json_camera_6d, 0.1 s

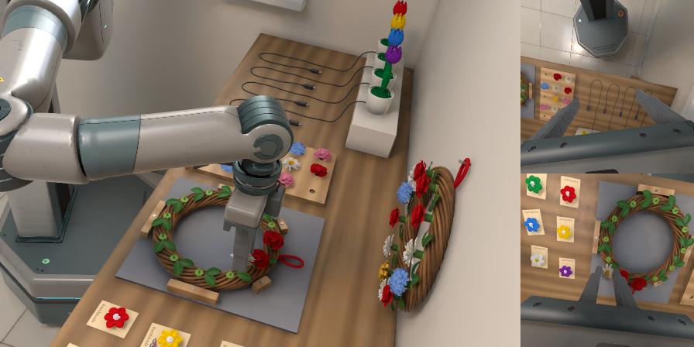R -28 136 816, -12 75 65, 27 -60 75, 27. L -48 -466 1167, -12 75 65, -8 -66 75, 128. Camera 728, 12 -75 -65
{"right": {"position": [-0.028, 0.136, 0.816], "rotation": [-0.956, -0.265, 0.129, 0.269, -0.604, 0.751], "gripper": 0.027}, "left": {"position": [-0.048, -0.466, 1.167], "rotation": [-0.989, -0.041, -0.140, -0.078, -0.662, 0.746], "gripper": 0.128}}

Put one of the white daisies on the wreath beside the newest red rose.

{"right": {"position": [-0.045, 0.146, 0.830], "rotation": [-0.956, -0.265, 0.129, 0.269, -0.603, 0.751], "gripper": 0.024}, "left": {"position": [-0.048, -0.466, 1.167], "rotation": [-0.989, -0.041, -0.141, -0.078, -0.662, 0.745], "gripper": 0.128}}
